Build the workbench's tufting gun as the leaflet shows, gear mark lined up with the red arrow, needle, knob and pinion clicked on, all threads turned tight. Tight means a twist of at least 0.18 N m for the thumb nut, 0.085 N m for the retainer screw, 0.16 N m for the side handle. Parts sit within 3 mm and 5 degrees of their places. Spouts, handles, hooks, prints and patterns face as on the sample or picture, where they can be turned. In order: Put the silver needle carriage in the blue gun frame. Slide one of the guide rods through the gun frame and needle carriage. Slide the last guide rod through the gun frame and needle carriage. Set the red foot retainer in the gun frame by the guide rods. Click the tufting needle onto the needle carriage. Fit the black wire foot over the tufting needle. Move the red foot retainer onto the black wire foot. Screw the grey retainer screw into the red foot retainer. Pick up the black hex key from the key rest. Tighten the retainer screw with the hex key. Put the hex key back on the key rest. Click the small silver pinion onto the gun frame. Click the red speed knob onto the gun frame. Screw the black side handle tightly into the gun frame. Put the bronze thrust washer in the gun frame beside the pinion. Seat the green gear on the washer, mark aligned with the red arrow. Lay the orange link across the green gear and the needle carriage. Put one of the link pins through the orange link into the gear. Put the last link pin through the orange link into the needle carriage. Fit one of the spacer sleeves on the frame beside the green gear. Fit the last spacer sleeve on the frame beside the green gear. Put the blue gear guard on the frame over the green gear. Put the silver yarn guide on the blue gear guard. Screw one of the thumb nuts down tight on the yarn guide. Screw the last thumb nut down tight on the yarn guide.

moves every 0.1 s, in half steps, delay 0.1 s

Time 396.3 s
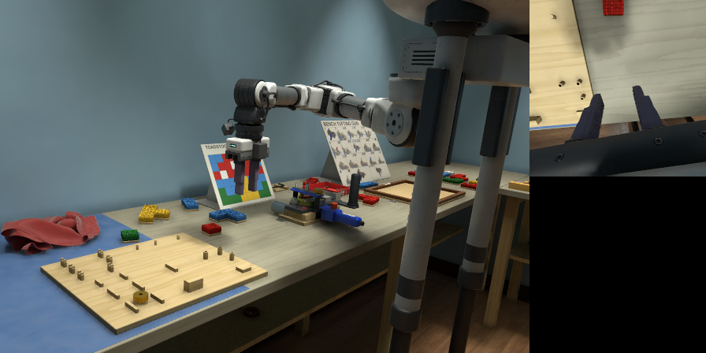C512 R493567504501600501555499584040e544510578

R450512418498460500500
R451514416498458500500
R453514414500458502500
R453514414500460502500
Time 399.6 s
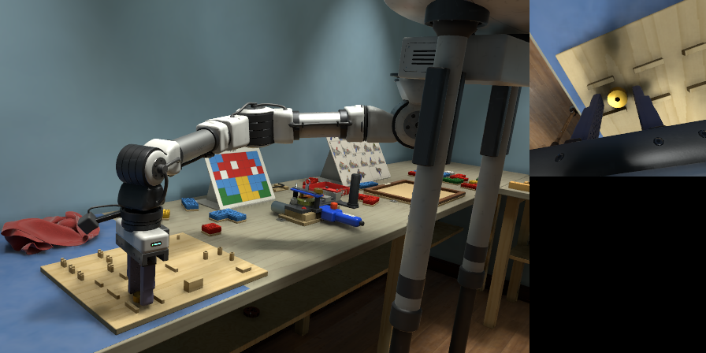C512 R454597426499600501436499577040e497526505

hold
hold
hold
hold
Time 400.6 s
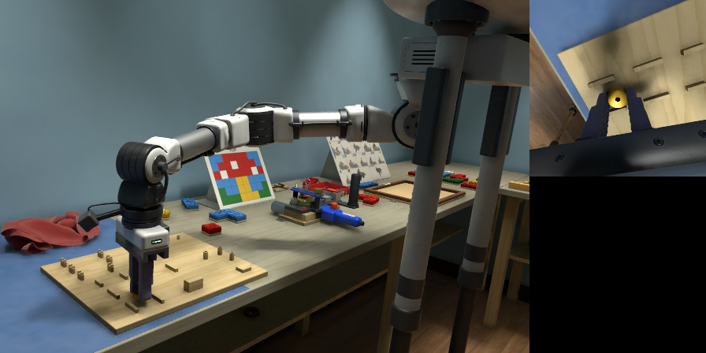C512 R454594426499600501435499576024e497525505

R511424523500494500500
R521432545500488500500
R531448566500482498500e512480576
R541466587500476498500
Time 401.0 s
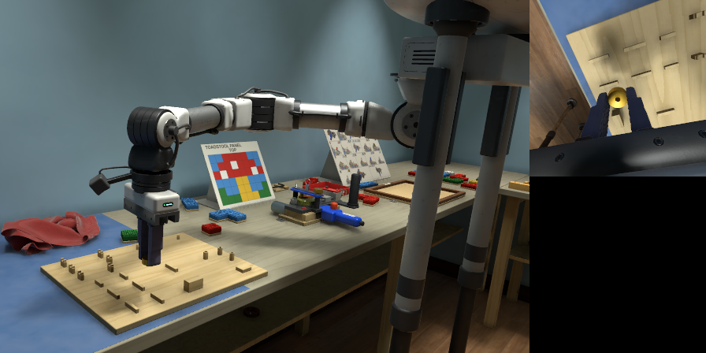C512 R457580433499600501431499572024e497518512

R548480600500472498500
R550486607500472500500
R550488607500472498500
R548488607500470498500
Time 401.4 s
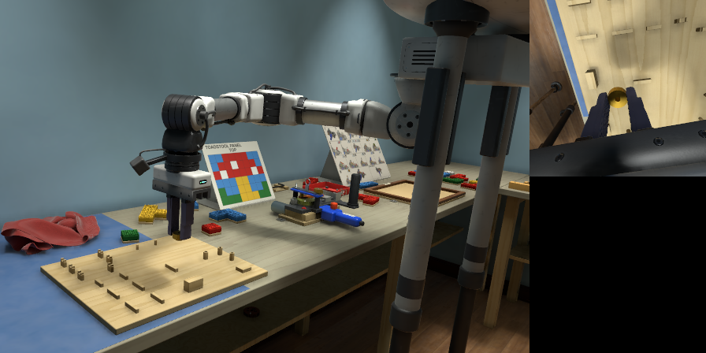C512 R467576453499600500419499558024e503515533

R549488605500470498500
R551488605500470500500
R551488605500470498500
R550486607500472498500
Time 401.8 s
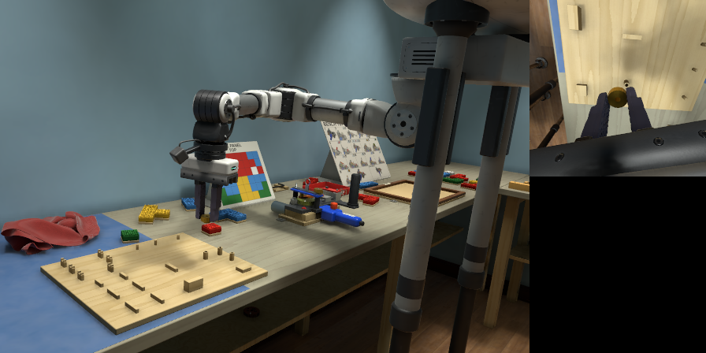C512 R477573474499600500408499540024e515513553

R550486607500472498500e588502587
R550486607500470500500
R551488605500470498500
R549488605500472498500
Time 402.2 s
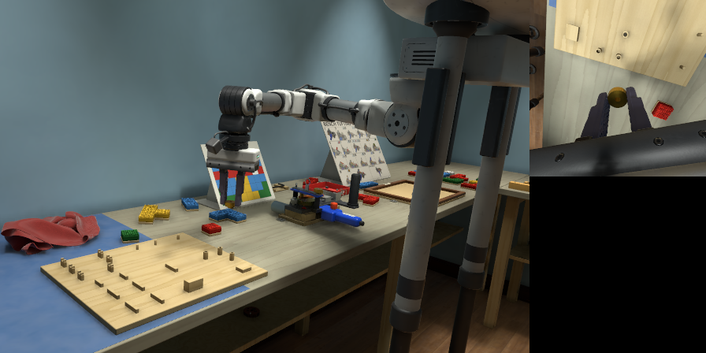C512 R487570496499600500402499520024e533513571

R549488605500472498500
R551486605500472500500
R551486605500470500500
R551486605500470500500
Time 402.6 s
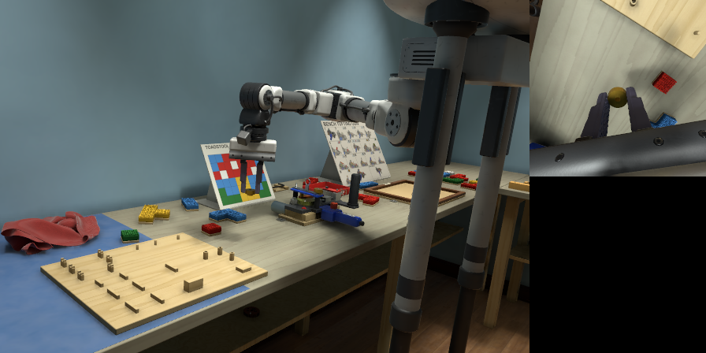C512 R498568517499600499400499500024e556513583

R549486605500470498500
R549486603502472498500
R549486605502472500500
R549488605500470500500e608514501
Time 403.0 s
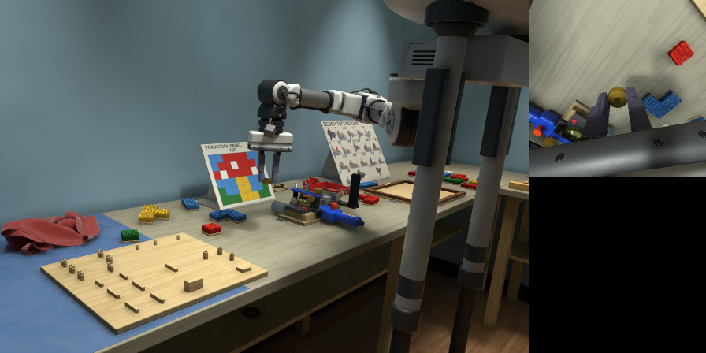C512 R508565539500600500402500479024e580513589

R549486605500470500500
R549486605500470498500
R549486605500470500500
R549486603500472500500e580472481
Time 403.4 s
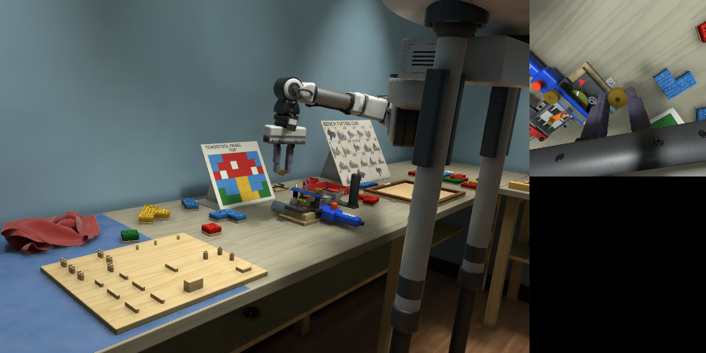C512 R518562560500600499409500459024e602515588

R548488600502472500500e574468479
R543498587502476500500e555480481
R534516571500480500500e542510487
R522534550500486500500
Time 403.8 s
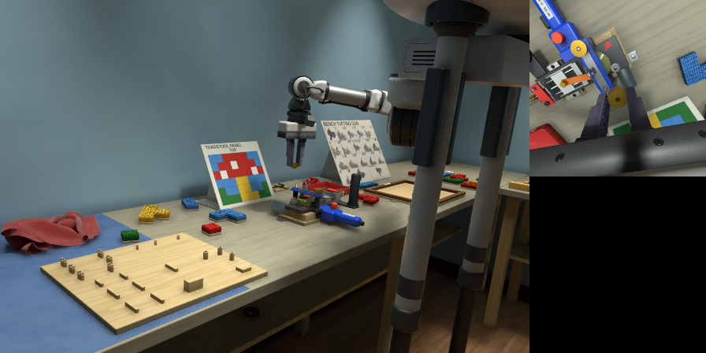C512 R528561579500600500417500444024e617512584

R512548529502492500500
R506542511502496500500
R502530502
R500514500
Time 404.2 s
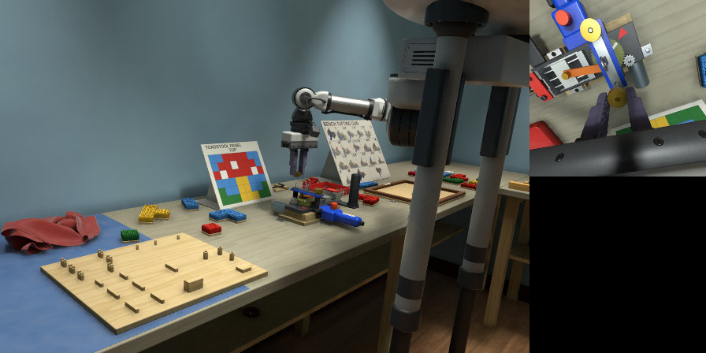C512 R530569585500600500421500439024e621516582

hold
R500500500
hold
R500502500
R500510498
R500520498
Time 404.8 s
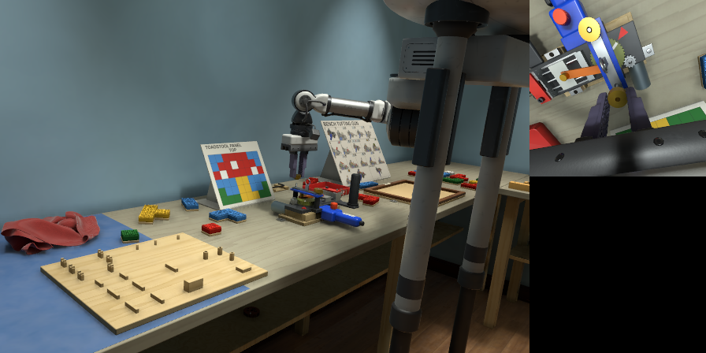C512 R530571585500600500421500439024e621517582

R500524498
R502522500
R500520500
R500518500
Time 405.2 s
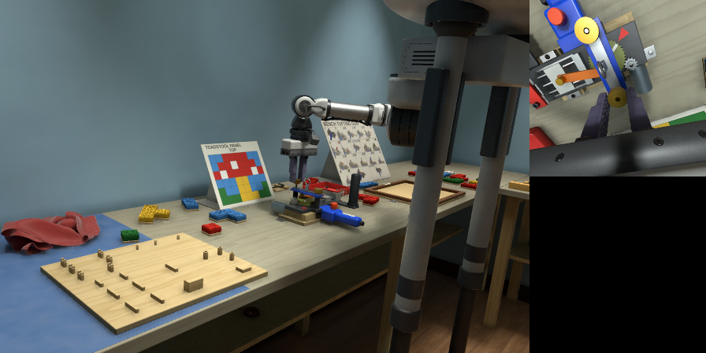C512 R531575585500600500421500439024e621519582

R500510500
hold
hold
R500506500500546500500
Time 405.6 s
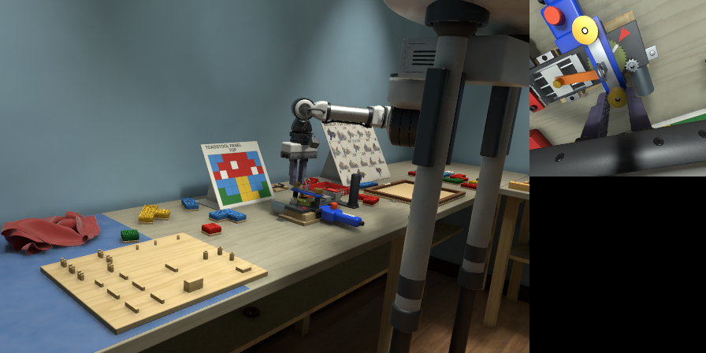C512 R531576585500600500421500439024e621520582

R500506500500592498500e496506501
R500506500500618498500
R500506500500620500500
R500504500500620500500e498508500
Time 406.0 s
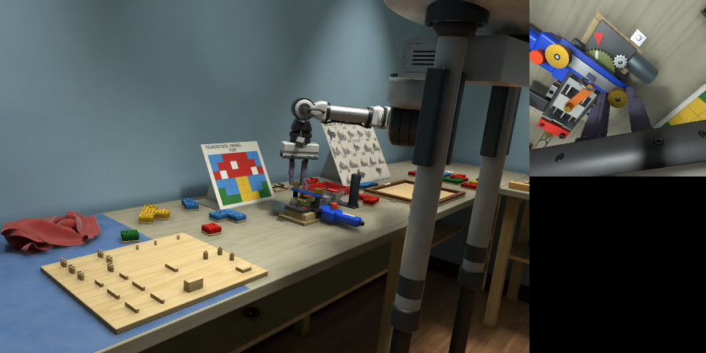C512 R531576585500600500400500496024e621521582

R500504500500620500500
R500504500500620500500e498510500
R500504500500620498500
R500504500500620498500e500514500
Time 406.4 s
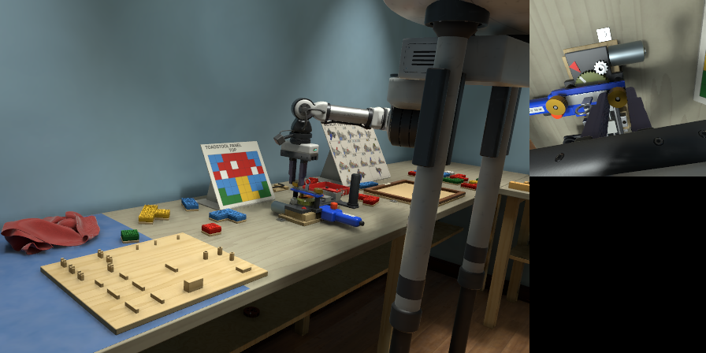C512 R531576585500600500430500571024e621522582

R500504500500620500500
R500504500500620500500
R500504500500620500500
R500504500500620498500e500512500
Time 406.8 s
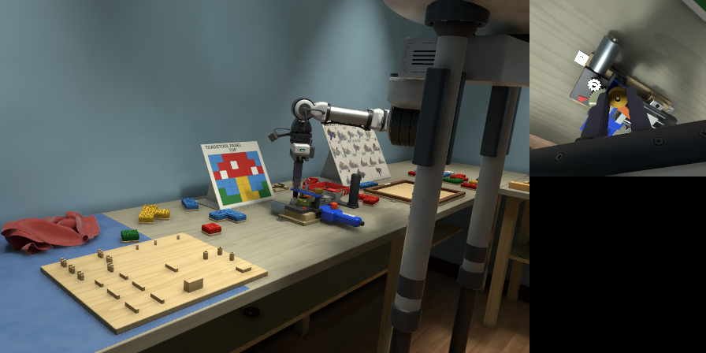C512 R531576585500600500505500600024e621524582

R500504500500620498500
R500504500500620500500
R500502500500620500500
R500502500500618498500e500512500
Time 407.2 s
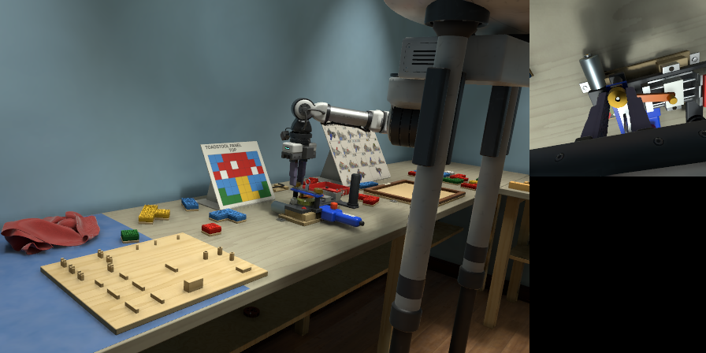C512 R531577585500600500578500563024e621525582

R500502500500618498500
R500502500500620498500
R500502500500620498500
R500502500500620498500e498514500
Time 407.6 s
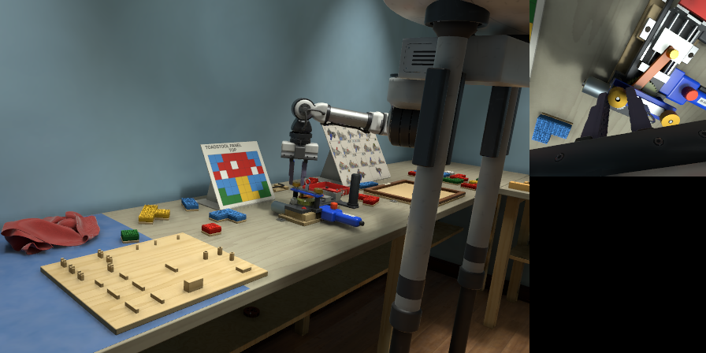C512 R531577585500600500599500485024e621527582

R500502500500618498500
R500502500500618498500
R500502500500610498510
R498502500500574500507
